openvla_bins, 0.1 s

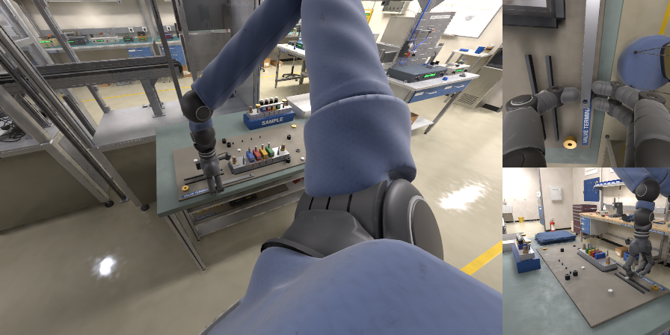R -157 80 740, 0 72 69, 36 65 -67, 18, tips 0 -21 158, 15 18 158, -15 20 160. Base. Head -48 44. Camera 586, 0 -72 -70

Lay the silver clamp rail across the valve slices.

129 124 125 128 128 128 45 128 128 128 128 129 129 128 128 128 128 128 128 128 128
